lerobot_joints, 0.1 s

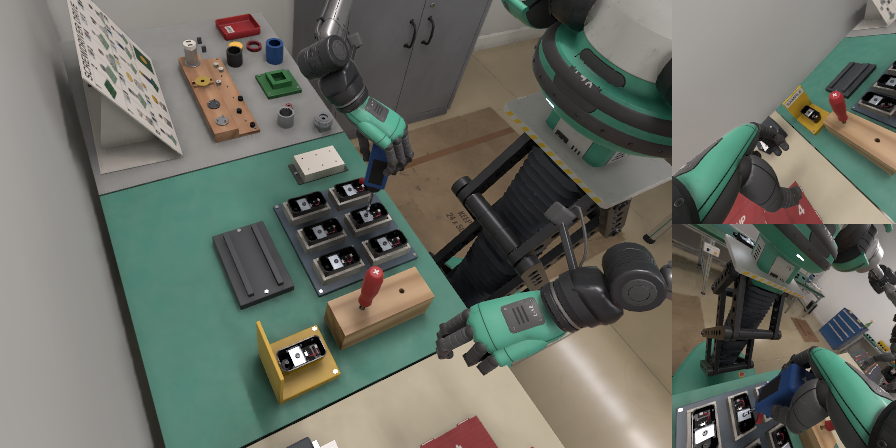R joints 95 49 -107 100 133 -76 -95, 372 -126 995, -10 6 -99, -69 72 11, 36, tips 12 21 124, 21 71 125, 4 73 125, -14 66 122, -27 67 109. L joints 110 80 -120 129 60 -48 45, 444 238 1011, -1 -3 -100, -97 26 0, 54, tips 15 -12 124, 23 -81 125, 6 -81 126, -10 -40 66, -21 -40 59. Torso joints 344. Base. Camera 775 337 1584, -35 -49 -80, -89 45 11
{"right_j1.pos": 94.7, "right_j2.pos": 49.4, "right_j3.pos": -107.0, "right_j4.pos": 99.6, "right_j5.pos": 133.5, "right_j6.pos": -76.1, "right_j7.pos": -95.2, "right_grip.pos": 37, "right_thumb_x.pos": 12.0, "right_thumb_y.pos": 21.1, "right_thumb_z.pos": 123.9, "right_index_x.pos": 21.5, "right_index_y.pos": 71.0, "right_index_z.pos": 125.4, "right_middle_x.pos": 3.9, "right_middle_y.pos": 72.9, "right_middle_z.pos": 125.3, "right_ring_x.pos": -13.7, "right_ring_y.pos": 65.9, "right_ring_z.pos": 121.8, "right_little_x.pos": -27.2, "right_little_y.pos": 67.0, "right_little_z.pos": 109.1, "left_j1.pos": 110.5, "left_j2.pos": 80.3, "left_j3.pos": -120.2, "left_j4.pos": 128.8, "left_j5.pos": 59.6, "left_j6.pos": -48.2, "left_j7.pos": 45.4, "left_grip.pos": 56, "left_thumb_x.pos": 15.1, "left_thumb_y.pos": -12.2, "left_thumb_z.pos": 124.3, "left_index_x.pos": 23.5, "left_index_y.pos": -80.9, "left_index_z.pos": 125.1, "left_middle_x.pos": 6.1, "left_middle_y.pos": -81.1, "left_middle_z.pos": 125.5, "left_ring_x.pos": -9.8, "left_ring_y.pos": -39.9, "left_ring_z.pos": 66.1, "left_little_x.pos": -21.0, "left_little_y.pos": -39.5, "left_little_z.pos": 59.5, "t1.pos": 343.7, "forward.pos": 0.0, "left.pos": 0.0, "turn_left.pos": 0.0}

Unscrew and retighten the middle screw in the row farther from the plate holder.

{"right_j1.pos": 94.0, "right_j2.pos": 45.5, "right_j3.pos": -106.0, "right_j4.pos": 96.1, "right_j5.pos": 132.9, "right_j6.pos": -82.2, "right_j7.pos": -101.0, "right_grip.pos": 21, "right_thumb_x.pos": 16.6, "right_thumb_y.pos": 63.0, "right_thumb_z.pos": 106.9, "right_index_x.pos": 20.1, "right_index_y.pos": 47.4, "right_index_z.pos": 117.9, "right_middle_x.pos": 4.2, "right_middle_y.pos": 58.7, "right_middle_z.pos": 121.1, "right_ring_x.pos": -12.6, "right_ring_y.pos": 62.1, "right_ring_z.pos": 120.7, "right_little_x.pos": -27.1, "right_little_y.pos": 66.9, "right_little_z.pos": 109.1, "left_j1.pos": 110.5, "left_j2.pos": 80.3, "left_j3.pos": -120.2, "left_j4.pos": 128.8, "left_j5.pos": 59.6, "left_j6.pos": -48.1, "left_j7.pos": 45.3, "left_grip.pos": 56, "left_thumb_x.pos": 15.1, "left_thumb_y.pos": -11.7, "left_thumb_z.pos": 124.3, "left_index_x.pos": 23.5, "left_index_y.pos": -81.1, "left_index_z.pos": 125.1, "left_middle_x.pos": 6.1, "left_middle_y.pos": -81.1, "left_middle_z.pos": 125.5, "left_ring_x.pos": -9.8, "left_ring_y.pos": -39.9, "left_ring_z.pos": 66.1, "left_little_x.pos": -20.7, "left_little_y.pos": -39.5, "left_little_z.pos": 59.6, "t1.pos": 343.7, "forward.pos": 0.1, "left.pos": -0.1, "turn_left.pos": 0.0}
